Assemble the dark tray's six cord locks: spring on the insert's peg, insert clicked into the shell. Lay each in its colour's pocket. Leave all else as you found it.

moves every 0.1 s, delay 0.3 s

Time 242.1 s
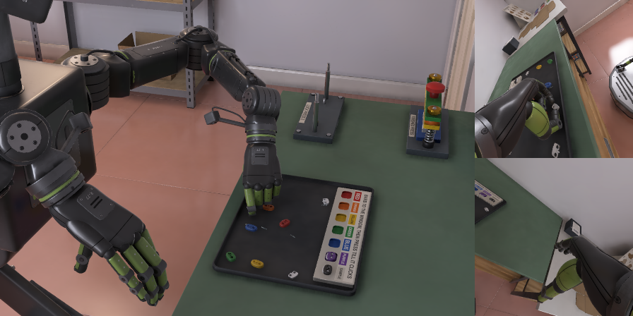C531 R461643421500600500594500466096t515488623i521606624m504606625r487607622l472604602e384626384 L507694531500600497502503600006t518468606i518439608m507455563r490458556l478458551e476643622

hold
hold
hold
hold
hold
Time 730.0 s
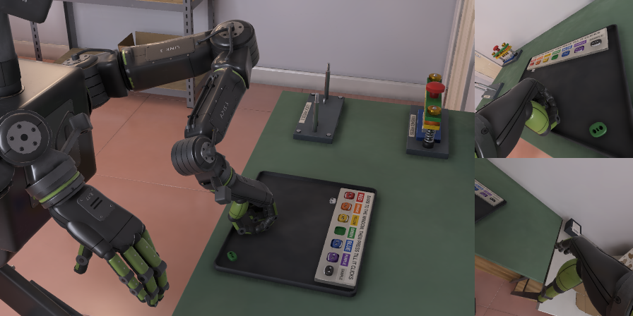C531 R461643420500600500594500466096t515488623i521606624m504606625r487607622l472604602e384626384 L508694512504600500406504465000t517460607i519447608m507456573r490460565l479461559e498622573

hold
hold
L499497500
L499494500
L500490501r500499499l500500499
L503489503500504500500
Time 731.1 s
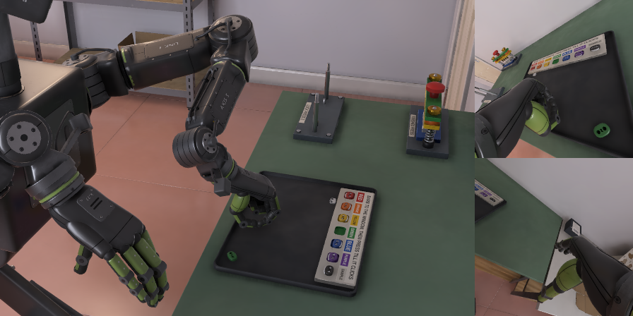C531 R461643420500600500594500466096t515488623i521606624m504606625r487607622l472604602e384626384 L511690513504600499402504479000t518460607i519447608m507456569r490459560l479460555e497620581

L526493517498535500500
L526494517499535501500
L525495516499534501500
L523498514498530500500
L521499513499527500500
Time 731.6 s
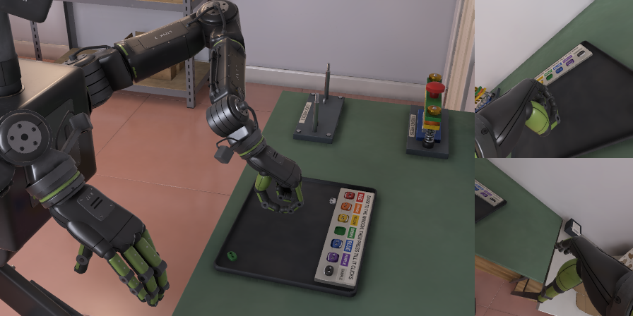C531 R461643421500600500594500466096t515488623i521606624m504606625r487607622l472604602e384626384 L523687521502600496407503535000t518460607i519447608m507456569r490459560l479460555e486622607

L520501513500527500500
L520501512499526500500
L521503512499527500500e506521497
L522504512500529500500e512527489
L522506513500531501500e516525481
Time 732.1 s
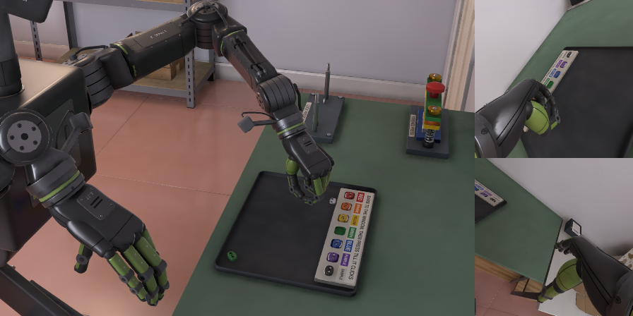C531 R461643421500600500594500466096t515488623i521606624m504606625r487607622l472604602e384626384 L535686528497600494438503578000t518460607i519447608m507456569r490459560l479460555e483627613

L523507513500532501500
L523507513500532501500
L519506511501527501500
L514504509501520500500
L507501506500512499500
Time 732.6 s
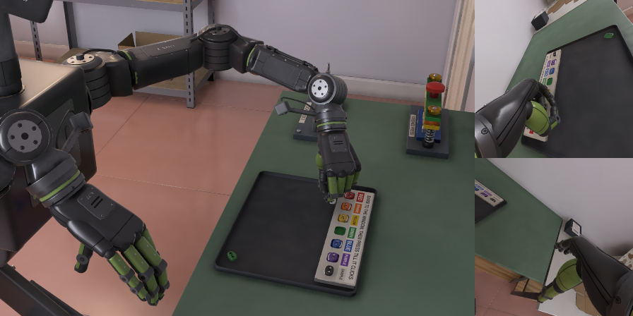C531 R461643421500600500594500466096t515488623i521606624m504606625r487607622l472604602e384626384 L549690535492600496494504600000t518460607i519447608m507456569r490459560l479460555e492639601

L502499503
hold
L500500501501500500500
L500499500
hold
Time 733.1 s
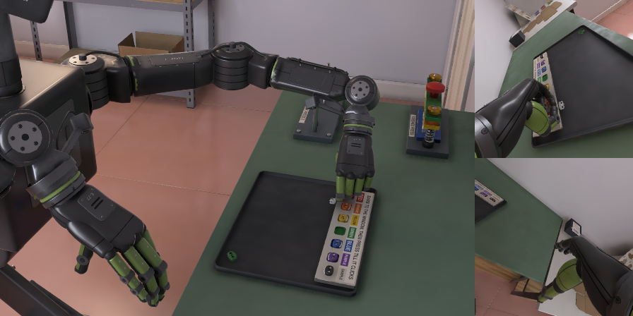C531 R461643421500600500594500466096t515488623i521606624m504606625r487607622l472604602e384626384 L553691537491600497514504599000t518460607i519447608m507456569r490459560l479460555e496641591

hold
hold
L499499501
Lt500498499i501504498
hold
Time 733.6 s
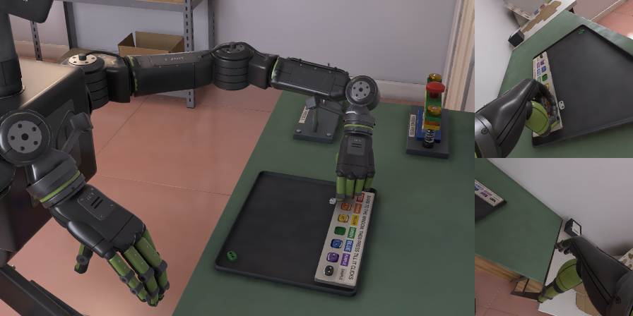C531 R461643421500600500594500466096t515488623i521606624m504606625r487607622l472604602e384626384 L553691537491600498515503599000t518459607i519447608m507456569r490459560l479460555e496640591

hold
hold
hold
L499499500
hold
hold
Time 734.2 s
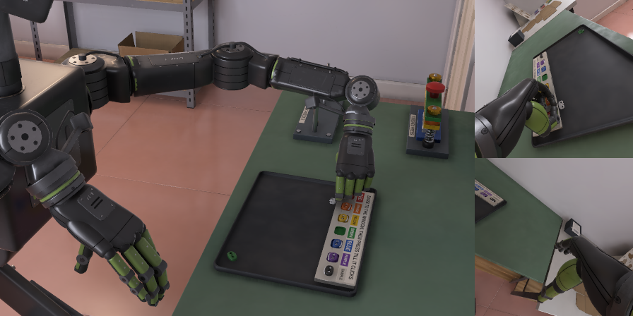C531 R461643421500600500594500466096t515488623i521606624m504606625r487607622l472604602e384626384 L553691537491600498514503599000t518460607i520447608m507456569r490459560l479460555e496640591

L487501502498500496500
L475503504497500492500e482499543
L475504505497500494500e483499536
L483503503e491500518
L492503501
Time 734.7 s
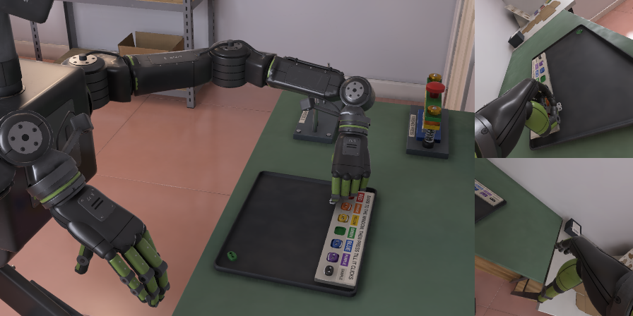C531 R461643420500600500594500466096t515488623i521606624m504606625r487607622l472604602e384626384 L548692538497600496515504599000t518460607i520447608m507456569r490459560l479460555e492640600

L498502500500500500500
hold
L499500500
hold
hold
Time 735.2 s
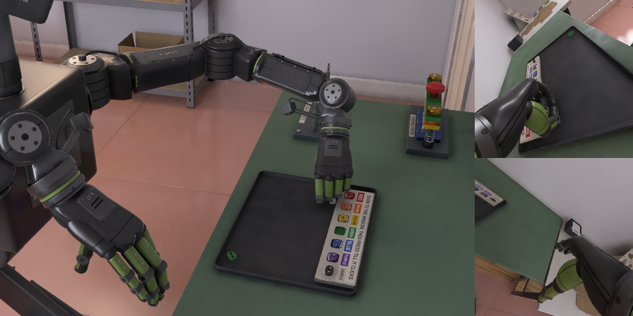C531 R461643421500600500594500466096t515488623i521606624m504606625r487607622l472604602e384626384 L544694539499600495515505599000t518460607i520447608m507456569r490459560l479460555e490641605

hold
hold
hold
Lt500498499i500501499
Lt500501500i500501500
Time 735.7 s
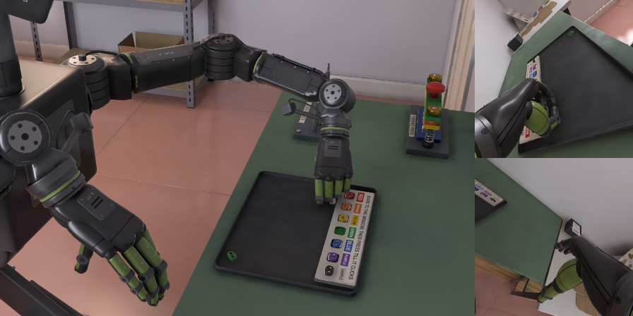C531 R461643421500600500594500466096t515488623i521606624m504606625r487607622l472604602e384626384 L544694539499600495515505599000t518460607i520447608m507456569r490459560l479460555e490641605

Lt500502500i500498500
Lt500505500i500495500
Lt500508500i499490500m500500503r500500502l500500502
Li498492500m500500504r500501504
Lt500504499m500500504r500501504l500500503
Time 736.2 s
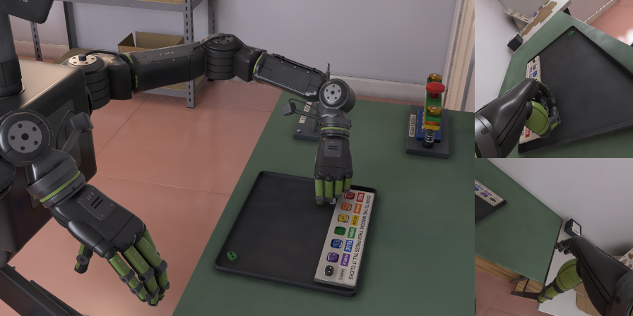C531 R461643421500600500594500466096t515488623i521606624m504606625r487607622l472604602e384626384 L544694539499600495515505599000t518462607i520446608m507456569r490459560l479460555e490641605

Lm500500503
Lr500500502
Ll500500501
hold
Li500500499
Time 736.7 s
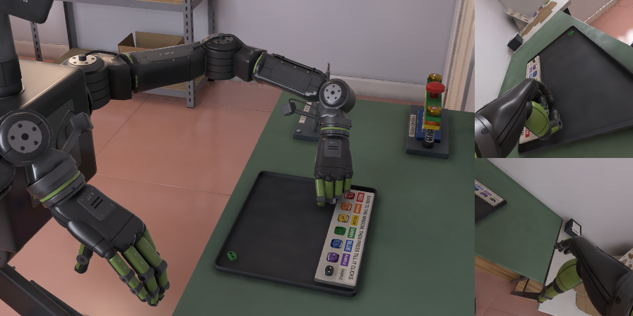C531 R461643421500600500594500466096t515488623i521606624m504606625r487607622l472604602e384626384 L544694539499600495515505599006t518469606i518438608m507457574r490460565l478460558e490641605

Ll501501501
hold
hold
hold
hold
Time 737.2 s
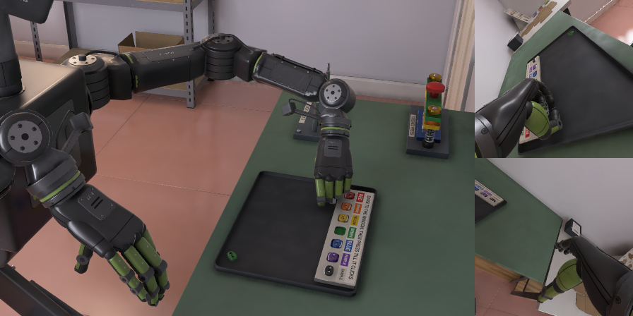C531 R461643421500600500594500466096t515488623i521606624m504606625r487607622l472604602e384626384 L544694539499600495515505599006t518469606i518438607m507457574r491460566l479461559e490641605

hold
hold
hold
hold
hold
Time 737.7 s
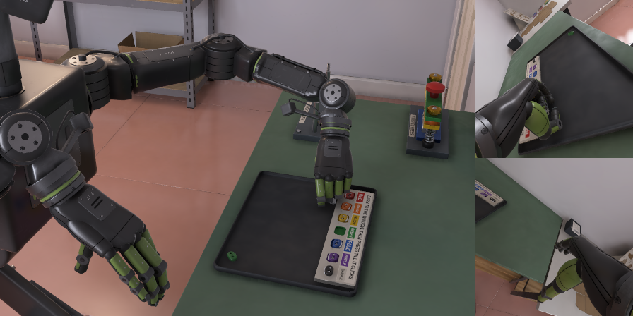C531 R461643421500600500594500466096t515488623i521606624m504606625r487607622l472604602e384626384 L544694539499600495515505599006t518469606i518438607m507457574r491460566l479461560e490641605

hold
hold
L498499500500503500500t500495500i500505500
L497499501500506500500
L497499500500505500500
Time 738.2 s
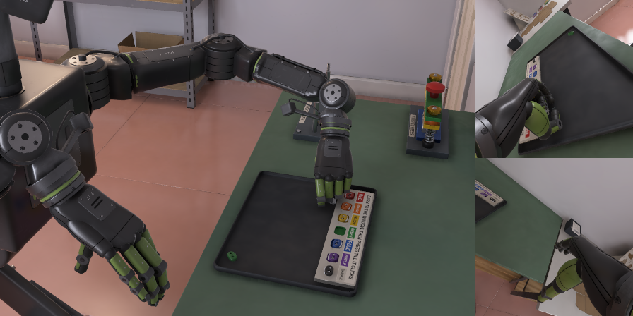C531 R461643421500600500594500466096t515488623i521606624m504606625r487607622l472604602e384626384 L544694539499600495515505599006t518469606i518438607m507457574r491460566l479461560e490641605

Li500502500
L499499501
Lt500502500i500501500
Lt500499498i501504498m500500499r499500499l500500499
Lt500500499i500502499m499500500r499500500l499500500
